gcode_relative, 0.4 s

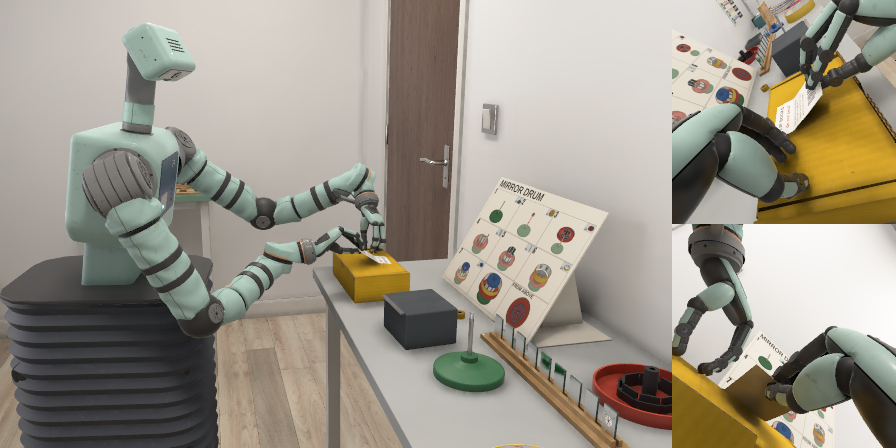R 549 77 100, 88 13 -45, 45 1 89, 0, tips 13 35 104, 17 43 106, 4 44 104. L 587 155 78, -14 -17 -97, -50 86 -8, 22, tips 12 -22 104, 17 -56 105, 3 -57 105. Base. Camera 383 -1323 515, 8 97 -24, 100 -8 0

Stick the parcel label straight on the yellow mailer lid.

T1 G91 G1 X13.6 Y2.3 Z29.7
T2 G91 G1 X-0.2 Y0.1 Z-0.4 A0.0 B0.0 C0.0 S21.8
